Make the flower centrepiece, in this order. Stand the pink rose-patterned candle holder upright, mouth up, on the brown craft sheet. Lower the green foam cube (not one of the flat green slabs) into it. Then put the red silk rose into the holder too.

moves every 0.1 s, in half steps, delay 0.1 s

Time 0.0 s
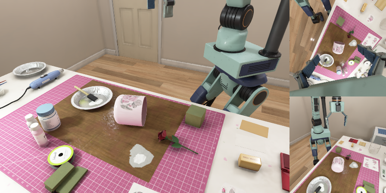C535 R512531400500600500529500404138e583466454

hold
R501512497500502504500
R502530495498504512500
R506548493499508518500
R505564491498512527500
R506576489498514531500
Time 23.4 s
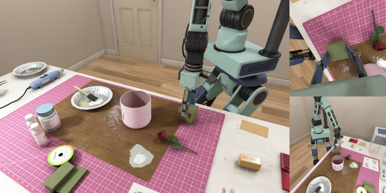C535 R544625399500600500446500416063e562479439

hold
R500488500
R500466500
R498442501
R494426500e533468547
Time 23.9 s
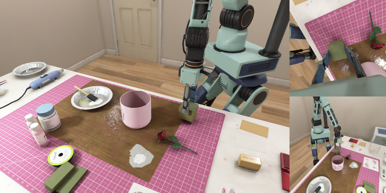C535 R544618399500600500446500416054e565475444

R480418500e532470550
R462418498e526476541
R442422496e515486531
R425432497e498496520
R412446498e481506512
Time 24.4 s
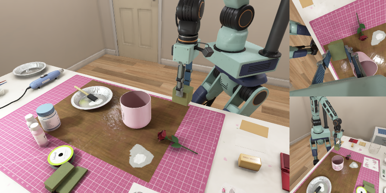C535 R535598399500600500446500416054e571470453

R403460497e465514504
R397474497e452522498
R397490497
R397500497
R399504497
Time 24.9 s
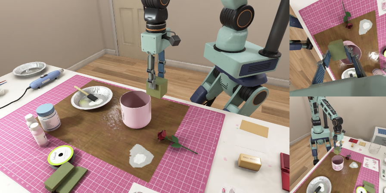C535 R508590398501600500446501416054e561474454

R412504498
R430504499
R454502500
hold
R496500500
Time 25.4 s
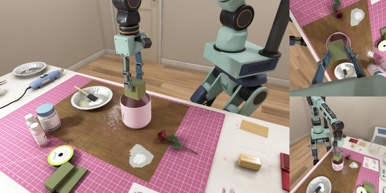C535 R489591398501600500446501416054e549484451

hold
R500500500
hold
hold
R499522498
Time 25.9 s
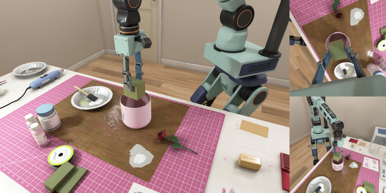C535 R489590398500600500446500416054e549483451

R498546496
R500566496
R501576497e472530490
R502582499e470532491
R500580500e473532487
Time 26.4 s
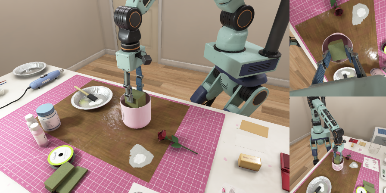C535 R489606398500600500446500416054e544489449

R502570499e477530486
R500560500e480528489
R498542501
R500530500
R500514500
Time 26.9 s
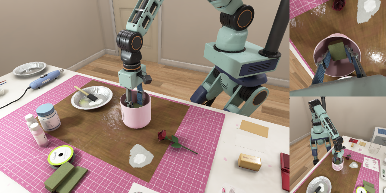C535 R489623397500600500446500416054e537497445

hold
hold
hold
R500500500500498500514
hold
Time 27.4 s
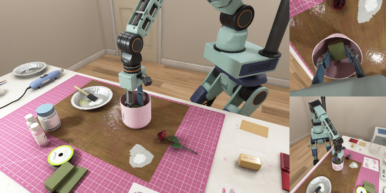C535 R489623397500600500446500416055e537498445

hold
hold
R500496500
R500476500
R500452500
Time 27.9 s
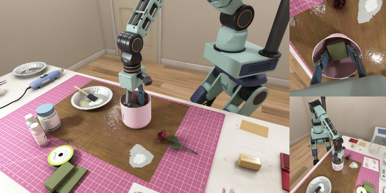C535 R489623398500600500446500416068e537497445

R500432500
R502420499
R506414493499500498500
R516422480498500494500
R537456454492498486500
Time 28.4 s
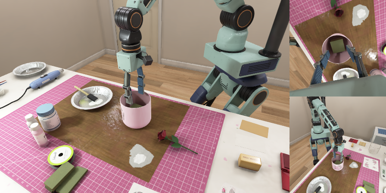C535 R491600396502600499446500416068e545487449

R560488430489494479500e487516495
R568510420487492475500e475528487
R566520418488494477500e473534481
R564536424486494478500e471540477
R557548433488494481500e471546477
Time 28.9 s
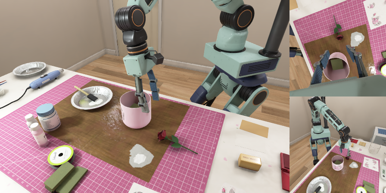C535 R508603375522597488452501413068e540494445

R543550452492496486500
R529542466494498490500
R513522484
R503506497
hold
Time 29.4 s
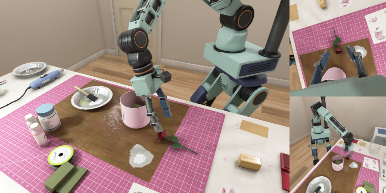C535 R514611367530594485454500411068e536502441

hold
hold
R499520503500500500507
R500540504500502500500
R500556504
R499558503
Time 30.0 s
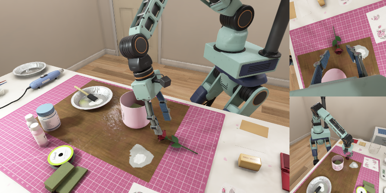C535 R514617368530594484453500412068e535503441

R501556502
R500550500
R500544500
R500534500
R500518500
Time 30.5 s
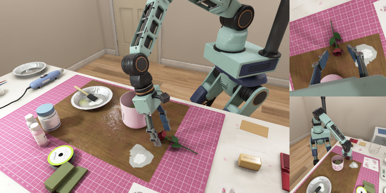C535 R514631368530594484453500412075e531511438

R500506500
hold
hold
R500498500500502500461
hold
hold
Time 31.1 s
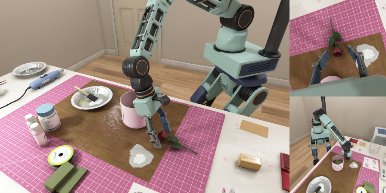C535 R514633368530594484452500412074e530513437

hold
hold
hold
R500498500
R498480501
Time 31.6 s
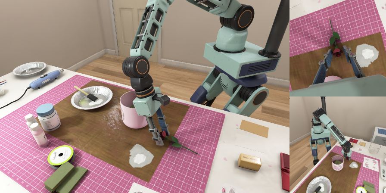C535 R514632368530594484452500412042e530512437

R497456503501500502500
R494436507506500510500
R490424513512500519500e547430498
R487420516515500526500e559426495
R484420520517502530500
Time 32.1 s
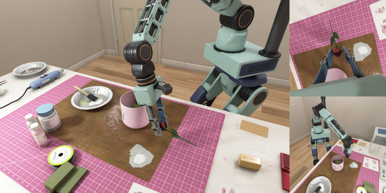C535 R513619370522597488452500412037e537502438

R484422520519502531500
R482422520519502531500
R482426520519502529500
R483430522519502529500
R481436523519500531500
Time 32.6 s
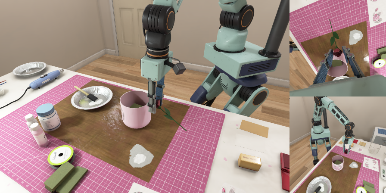C535 R508596376491599506450501414037e559483435

R480444524519500531500
R478450526519502531500
R478454526519502531500
R479460528519502529500
R477464529517502530500
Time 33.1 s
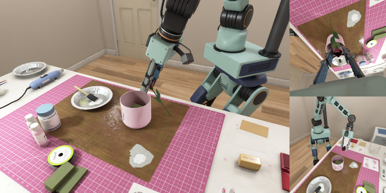C535 R503583382466592522448501414037e569478433

R476470530518502532500
R476474530519502531500
R477476529519502529500
R479478528516500528500
R482482525514500522500e504502490
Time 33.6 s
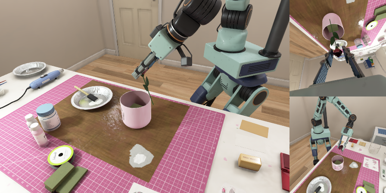C535 R497574390443574536446501416037e575477429

R487486516511502517500e499504492
R491492510506502510500
hold
hold
R500502500
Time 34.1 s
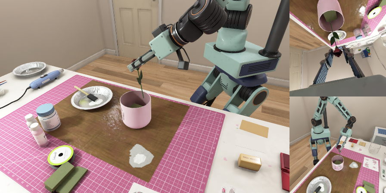C535 R494571394434562542446500416037e576478428

hold
hold
R503522497
R504544494
R502562495
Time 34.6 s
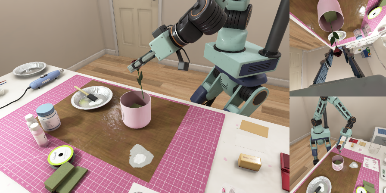C535 R494573394434563542446500416037e576478427

R502574499
R500580500
R499578498
R500570500
R500556500
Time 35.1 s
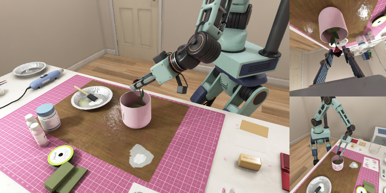C535 R494593393434562543446500416037e571487417

R501542502
R502528499
R502514499
hold
hold
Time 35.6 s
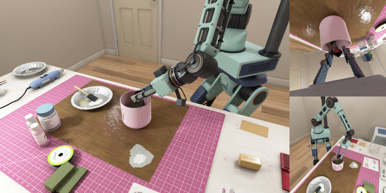C535 R495603393434562542446500416037e569492412

hold
R500500500500500500538
hold
hold
hold
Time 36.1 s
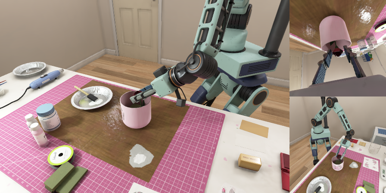C535 R495603393434562542446500416055e569492412

hold
hold
R506492498
R515478489
R525464483
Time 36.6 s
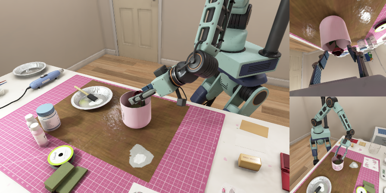C535 R495602393434563542446500416076e570492413

R533454480
R533444480
R529434481
R524428484
R519426488
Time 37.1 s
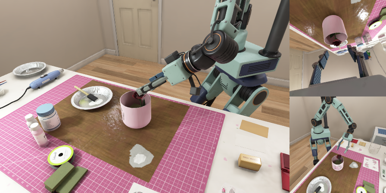C535 R504587387434563542446500416076e576485417

R514434492
R510446494
R507466495
R503486497
hold
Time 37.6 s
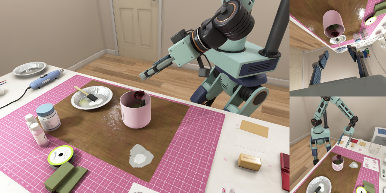C535 R507573386434563542446500416076e580479423

hold
R500500500
hold
hold
hold
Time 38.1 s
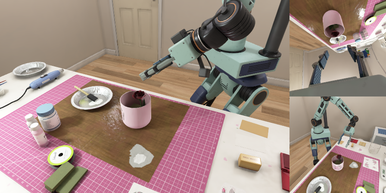C535 R507573385434563542446500416076e580479423

hold
hold
hold
hold
hold
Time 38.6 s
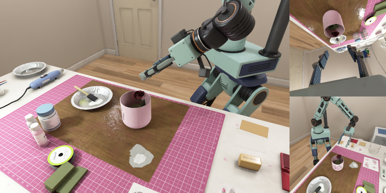C535 R507573385434563542446500416076e580479423

done
